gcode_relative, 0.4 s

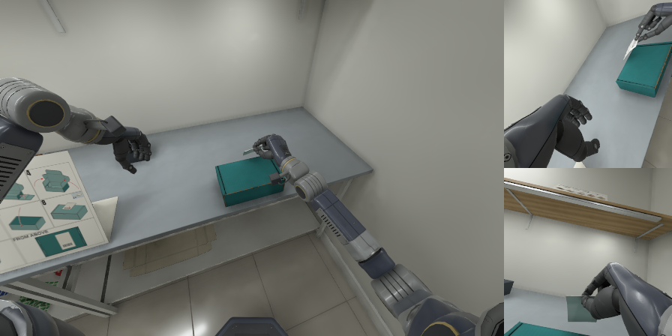R 631 -10 979, 57 64 -51, 65 3 76, 0, tips 14 42 123, 17 50 125, 6 45 63, -10 43 56, -22 42 51. L 483 309 1045, -5 2 -100, -98 19 6, 37, tips 15 -21 124, 21 -73 125, 4 -73 126, -13 -73 122, -28 -75 109. Base. Camera 115 1 1396, 71 0 -71, 1 -100 0

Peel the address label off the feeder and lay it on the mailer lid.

T1 G91 G1 X-23.9 Y-2.5 Z-1.3 A4.6 B3.6 C1.8 S0.0
T2 G91 G1 X28.6 Y-62.0 Z-44.0 A1.6 B-0.3 C-16.5 S37.1
